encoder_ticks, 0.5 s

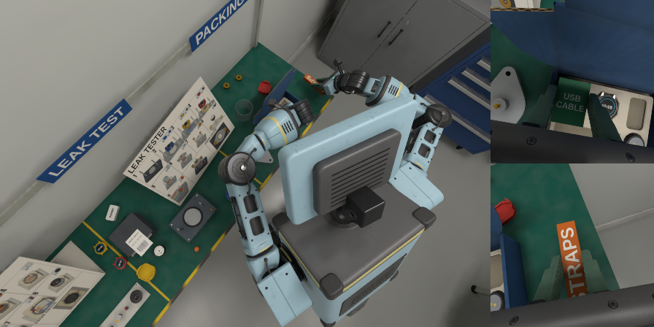R joints 110 72 -77 108 -112 55 27, 607 -375 77, 63 14 -76, 23 -97 1, 27. L joints 137 -7 -101 79 -99 87 106, 551 -84 96, 42 16 -89, 35 -94 0, 43. Torso joints 318. Base. Camera 272 278 1003, 18 -18 -97, -52 -85 6
3297,2866,1173,3278,779,2674,2360,27,3605,1969,898,2941,916,3043,3253,43,318,0,0,2048

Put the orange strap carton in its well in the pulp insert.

3298,2867,1173,3279,780,2673,2359,24,3598,1952,890,2911,902,3033,3244,41,318,0,0,2048
